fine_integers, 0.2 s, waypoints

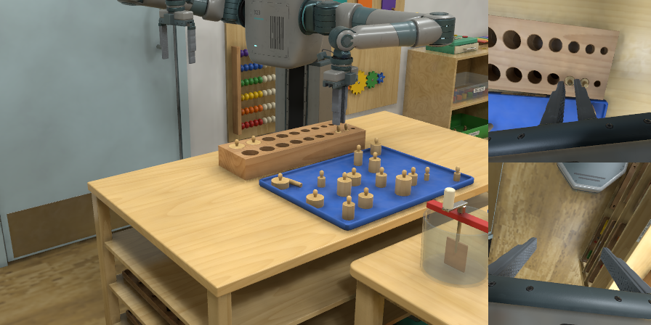R 511 -109 1017, 0 0 -100, 0 100 0, 128. L 389 497 868, 0 0 -100, -100 1 0, 18. Base. Camera 1992 1497 1432, -70 -62 -35, -66 76 -1
51066,-10865,101732,-2,-31391,26,12800,38891,49736,86838,22031,-22356,23,1847,0,0,0

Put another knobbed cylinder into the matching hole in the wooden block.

51055,-10885,101738,-3,-31402,7,12800,39948,51311,91545,22014,-22340,-3,3447,-1,-1,3
